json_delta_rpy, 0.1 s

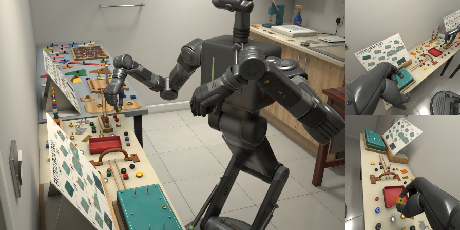R 305 -416 157, 6 16 -99, 93 35 11, 7, tips 15 29 124, 17 57 126, 7 45 63, -10 42 56, -22 41 51. L 429 202 375, -27 -28 -92, -76 65 2, 29, tips 15 -16 124, 15 -78 125, 6 -44 74, -10 -41 66, -22 -39 59. Base. Camera 1232 872 826, -64 -65 -41, -71 70 1

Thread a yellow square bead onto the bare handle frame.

{"right": {"position": {"x": -3.2, "y": -16.0, "z": 11.3}, "rotation": {"roll": -0.1, "pitch": 0.0, "yaw": -5.9}, "grip": 0.00}, "left": {"grip": 0.31}}
